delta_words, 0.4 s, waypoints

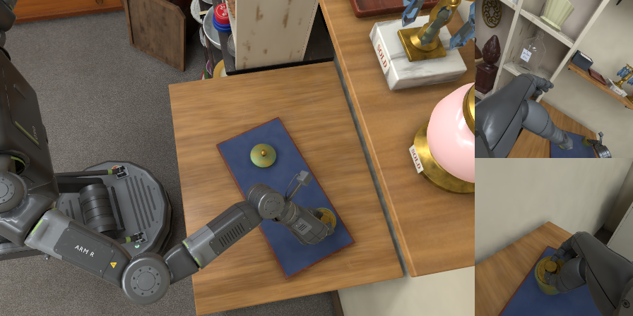R 236 967 215, 50 80 33, 59 -3 -81, 11, tips 15 30 124, 15 65 125, 6 45 63, -10 42 56, -22 42 51. L -264 493 677, 69 36 -63, -69 6 -72, 96, tips 15 12 123, 21 -106 124, 4 -106 125, -13 -107 122, -28 -104 102. Camera 1041, 1 93 37, 100 -1 0

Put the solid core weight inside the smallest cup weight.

R right 0 open 4t500497500i500500500m500500501r500500501l501500500 L right 0
